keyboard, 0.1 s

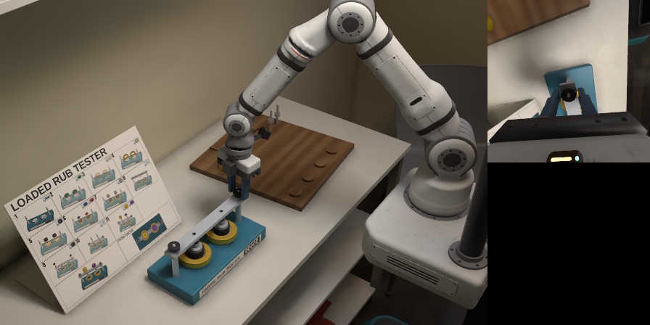R -6 1059 1341, -1 100 1, 72 1 -69, 37. Base. Camera 1203, 0 58 81, 100 -1 0

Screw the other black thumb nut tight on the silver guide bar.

> q11
